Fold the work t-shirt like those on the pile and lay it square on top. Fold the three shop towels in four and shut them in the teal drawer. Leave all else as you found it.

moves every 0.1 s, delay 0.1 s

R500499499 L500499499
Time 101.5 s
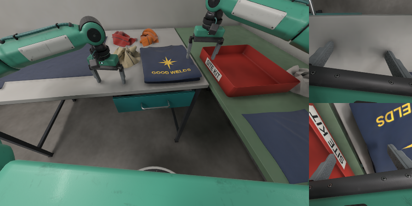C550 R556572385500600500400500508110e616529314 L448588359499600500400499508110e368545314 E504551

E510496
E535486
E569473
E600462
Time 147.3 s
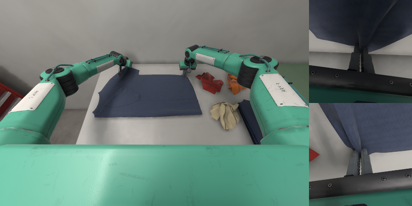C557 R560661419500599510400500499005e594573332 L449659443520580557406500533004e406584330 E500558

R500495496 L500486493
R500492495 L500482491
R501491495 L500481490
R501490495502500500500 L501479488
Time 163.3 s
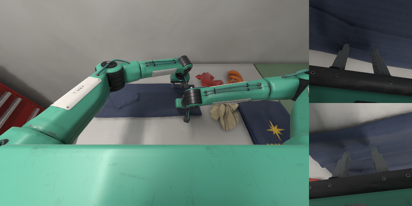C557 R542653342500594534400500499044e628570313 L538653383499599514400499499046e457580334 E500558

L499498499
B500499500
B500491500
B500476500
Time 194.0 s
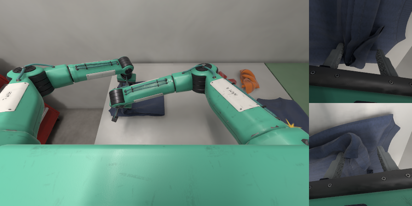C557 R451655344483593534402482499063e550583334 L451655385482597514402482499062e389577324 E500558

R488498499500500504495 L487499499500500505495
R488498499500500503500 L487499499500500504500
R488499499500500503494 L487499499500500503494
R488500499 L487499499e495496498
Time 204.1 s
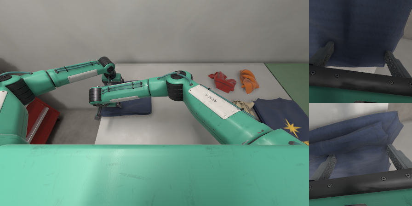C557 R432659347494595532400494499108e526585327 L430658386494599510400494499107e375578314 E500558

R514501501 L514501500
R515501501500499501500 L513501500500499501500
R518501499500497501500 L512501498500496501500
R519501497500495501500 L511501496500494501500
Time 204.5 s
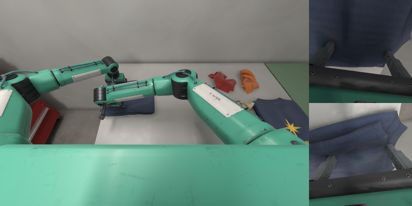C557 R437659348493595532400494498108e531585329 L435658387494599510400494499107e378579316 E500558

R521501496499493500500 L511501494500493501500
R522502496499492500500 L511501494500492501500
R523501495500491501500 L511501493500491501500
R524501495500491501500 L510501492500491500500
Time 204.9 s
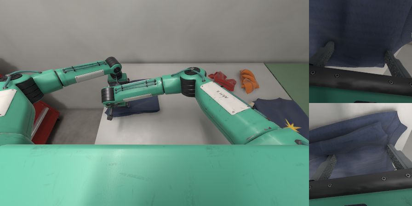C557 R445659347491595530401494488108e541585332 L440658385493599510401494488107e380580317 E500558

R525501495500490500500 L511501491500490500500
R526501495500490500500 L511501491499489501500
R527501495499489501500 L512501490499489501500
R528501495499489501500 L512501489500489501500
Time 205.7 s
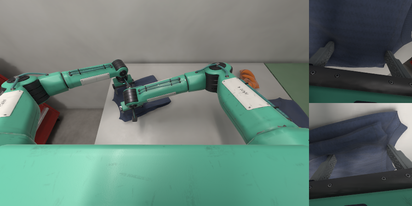C557 R466659343482595526410494458108e565582336 L448658378490599507410494458107e383583318 E500558

R530501496499487500500 L514501486499487501500
R530501497500487500500 L514501485499487501500
R530501498500487500500 L514501485499487501500
R531501498499486501500 L514501485499486500500
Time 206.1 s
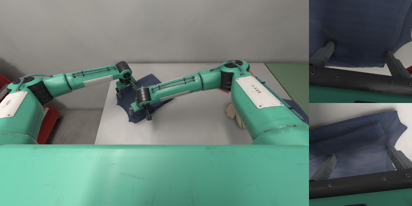C557 R478659341477595522420494441108e579580335 L453658373489599505420494441107e385585318 E500558

R531501499499486501500 L515501484499486500500
R530501499499486500500 L516501484499486501500
R529501500499487500500 L516501485499487501500
R529501501499487500500 L515501485499486501500
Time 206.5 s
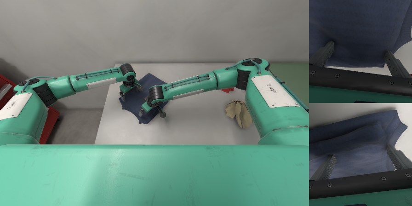C557 R490659341472595517434494425108e592576333 L459658367488599502433494426107e387588319 E500558

R528502502499486500500 L516501484499486501500
R527501502499486500500 L516501485499487500500
R526501503499487500500 L516501486499487500500
R524501503499488500500 L515501486499487501500
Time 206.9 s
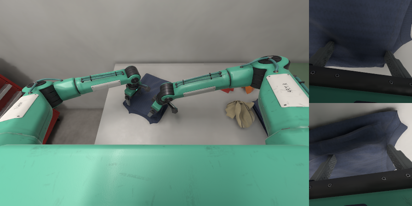C557 R501659342470595511450494413108e603571330 L465658362488599500450494414107e390592319 E500558

R523501504499488500500 L515501486499487501500
R522501503499488500500 L514501486499488500500
R519501503500488500500 L512501487498489500500
R515501504500489500500 L509501487498489500500
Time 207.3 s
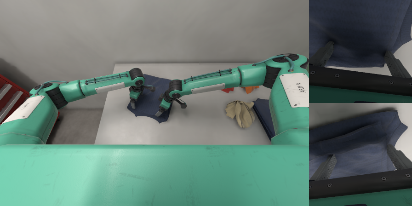C557 R511659344468595505467494406108e610567327 L471659357488599498467495406108e394595320 E500558

R512501505499490500500 L508501488499489500500
R511501505499490500500 L507501488499489501500
R510501504499490500500 L507501489499490501500
R510501504499491500500 L506501490499491500500
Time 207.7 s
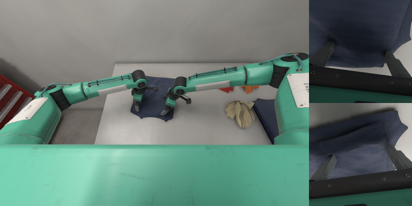C557 R516659346468595500483494402108e614565325 L475658352489599496483494402108e396598319 E500558

R509501504499492499500 L506501491498492500500
R507501504499493499500 L506501492498493500500
R505501503499494500500 L505501493499494500500
R505501502499495500500 L503501494499495500500
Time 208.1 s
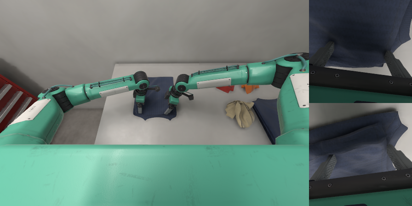C557 R519659348468595495495494400108e615565325 L478658349490599495495494400108e397600319 E500558

R504501501500497500500 L503501495499496500500
R503501501500498500500
L501501497
hold
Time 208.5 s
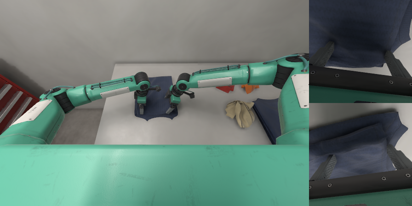C557 R521659349468595494501494400108e616565324 L479659348490599495500495400108e398601318 E500558

hold
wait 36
B498499500
B497497500
B495496500
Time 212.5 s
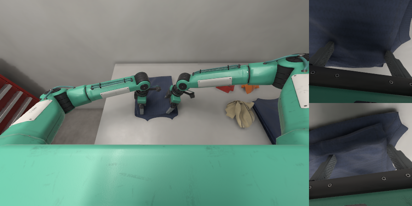C557 R521659349468595494502494400108e616565324 L479659348490599494501495400108e398601318 E500558

B494496500
B493495500
B492494500
B492494500
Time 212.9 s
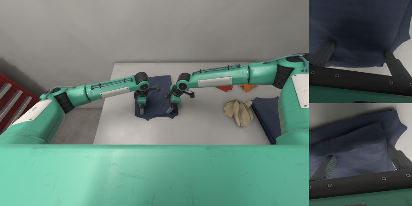C557 R521659349468595494501494400108e616565324 L479659348490599495501495400108e398601318 E500558

B492494500
B493494500
B493494500
B494495500
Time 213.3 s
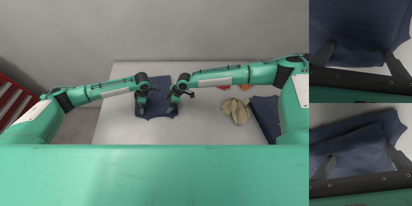C557 R521659349468595494501494400108e616565324 L479659348490599495501495400108e398601318 E500558

B494496500
B496497500
hold
hold
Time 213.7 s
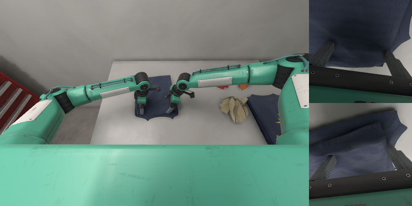C557 R521659349468595494501495400108e616565324 L479658348490599495501495400108e398601318 E500558

B499500500
hold
hold
B499499500
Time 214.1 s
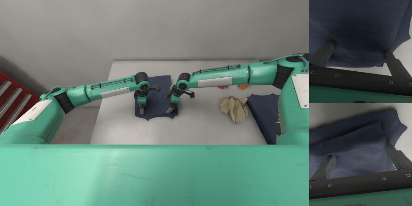C557 R521659349468595494501494400108e616565324 L479659348490599495501495400108e398601318 E500558

hold
B498498500
hold
B498498500
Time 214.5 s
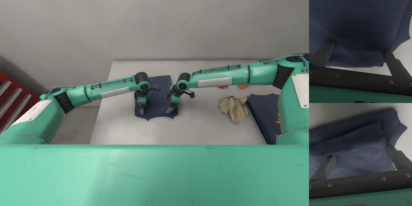C557 R521659349468595494501494400108e616565324 L479659348490599495501495400108e398601318 E500558

B498498500
B497498500
L500501498 B497498500
B497498500
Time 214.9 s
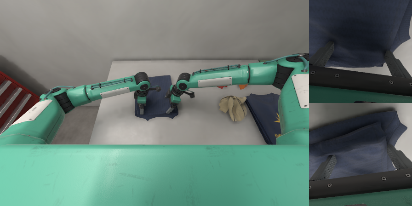C557 R521659349468595494501494400108e616565324 L479659348490599495501495400108e398601318 E500558

B497497500
B496497500
B496497500
B496497500
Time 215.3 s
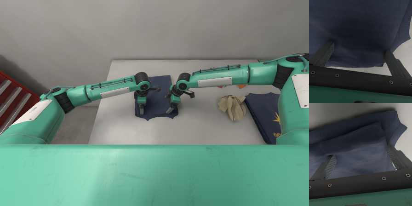C557 R521659349468595494501494400108e616565324 L479659348490599495501495400108e398601318 E500558

B496497500
B496497500
B496497500
B496497500
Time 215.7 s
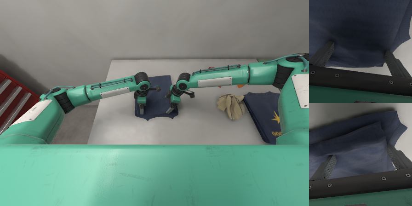C557 R521659349468595494501494400108e616565324 L479659348490599495501495400108e398601318 E500558

B495497500
B495497500
B496496500
B496496500
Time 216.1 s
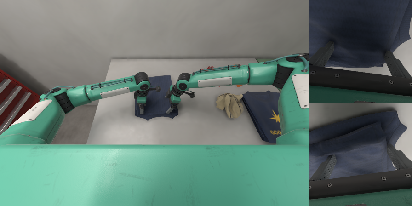C557 R521659349468595494501494400108e616565324 L479659348490599495501495400108e398601318 E500558

B496497500
B496497500
B496497500
B495497500
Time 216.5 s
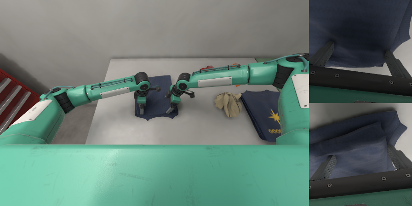C557 R521659349468595494501494400108e616565324 L479659348490599495501495400108e398601318 E500558

B495497500
B496497500
B497497500
B497497500
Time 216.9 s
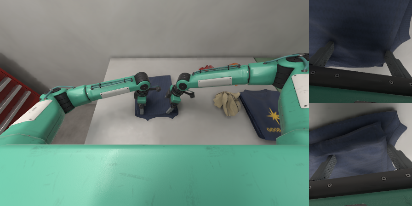C557 R521659349468595494501495400108e616565324 L479659348490599495501495400108e398601318 E500558

B496497500
B496497500
B497498500
B497498500
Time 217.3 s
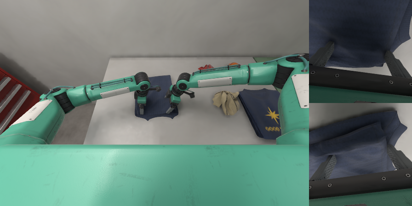C557 R521659349468595494501495400108e616565324 L479659348490599495501495400108e398601318 E500558

B497498500
B498498500
B498498500
hold
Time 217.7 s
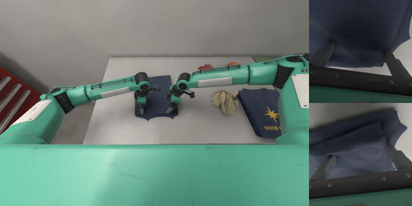C557 R521659349468595494501495400108e616565324 L479659348490599495501495400108e398601318 E500558

B498499500
hold
B499499500
hold
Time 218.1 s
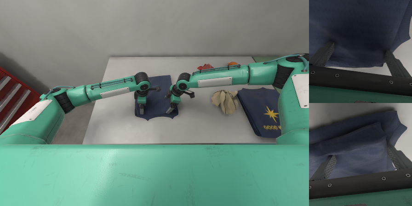C557 R521659349468595494501494400108e616565324 L479659348490599495501495400108e398601318 E500558

hold
hold
B499499500
B497498500
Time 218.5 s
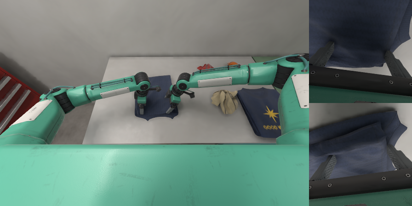C557 R521659349468595494501494400108e616565324 L479659348490599495501495400108e398601318 E500558

B495497500
B494496500
B494495500
B493494500
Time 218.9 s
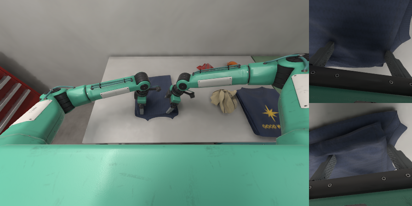C557 R521659349468595494501495400108e616565324 L479659348490599495501495400108e398601318 E500558

B492494500
B492494500
B493494500
B493494500
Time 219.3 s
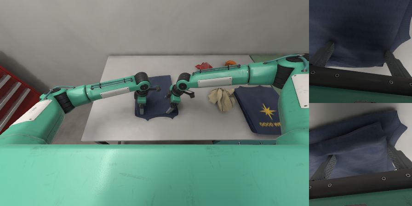C557 R521659349468595494501495400108e616565324 L479659348490599495501495400108e398601318 E500558

B494495500
B495496500
B496497500
hold
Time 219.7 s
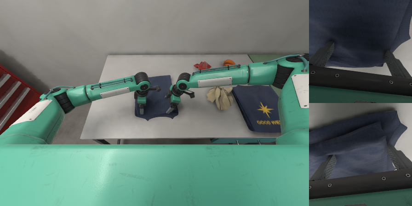C557 R521659349468595494501494400108e616565324 L479659348490599495501495400108e398601318 E500558

hold
B499500500
hold
hold
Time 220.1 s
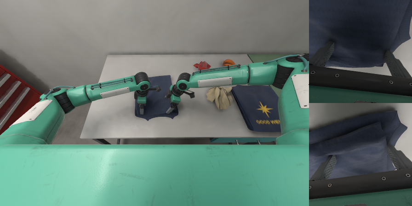C557 R521659349468595494501494400108e616565324 L479659348490599494501495400107e398601318 E500558

B499499500
hold
B498498501
hold
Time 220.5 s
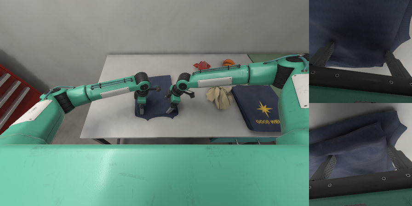C557 R521659349468595494501494400108e616565324 L479659348490599495501495400108e398601318 E500558

B498498500
B497498499
B497498500
B497498500
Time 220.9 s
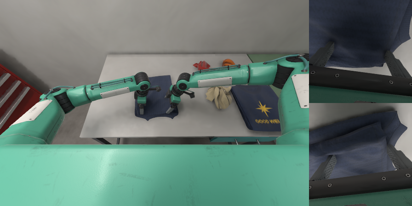C557 R521659349468595494501494400108e616565324 L479659348490599495501495400108e398601318 E500558

B497498500
B497497500
B496497500
B496497500
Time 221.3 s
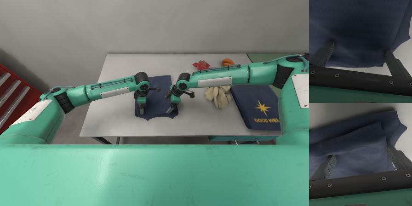C557 R521659349468595494501494400108e616565324 L479659348490599495501495400108e398601318 E500558

B496497500
B496497500
B496497500
B496497500
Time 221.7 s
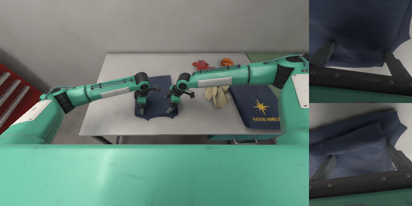C557 R521659349468595494501494400108e616565324 L479659348490599495501495400108e398601318 E500558

B496497500
B496497500
B496496500
B495496500
